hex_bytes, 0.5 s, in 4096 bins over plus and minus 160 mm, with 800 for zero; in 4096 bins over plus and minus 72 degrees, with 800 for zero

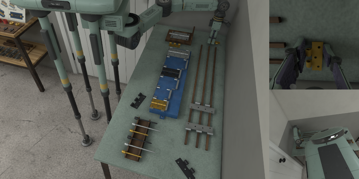R 535 849 1226, -2 100 -6, 32 7 94, 35. Base. Camera 869, 0 75 67, 100 0 0

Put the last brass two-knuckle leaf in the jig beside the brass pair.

85880980C8008008009CA800800800
